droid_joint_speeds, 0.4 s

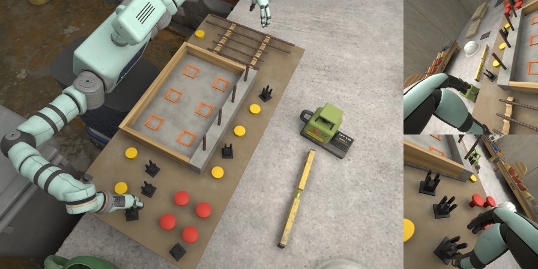R joints 112 119 -82 91 151 -84 -18, 523 -502 289, -8 -6 -99, 79 60 -10, 51, tips 12 8 104, 18 72 106, 3 72 105. L joints 136 99 -76 91 145 -97 21, 587 344 433, 0 0 -100, -82 57 0, 81, tips 13 10 103, 18 -89 104, 3 -90 105. Torso joints 30. Base. Camera 844 -593 1217, -22 41 -88, 88 48 0

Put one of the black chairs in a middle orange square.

[-0.03, 0.01, -0.04, 0.01, 0.00, 0.07, -0.07, 0.35, 0.000, 0.000, 0.000, 0.000, 0.000, 0.000, 0.000, 0.000, 0.000, 0.00, 0.00, 0.00, 0.00, 0.00, 0.00, 0.00, 0.00, 0.000, 0.000, 0.000, 0.000, 0.000, 0.000, 0.000, 0.000, 0.000, 0.000, 0.000, 0.000, 0.000]
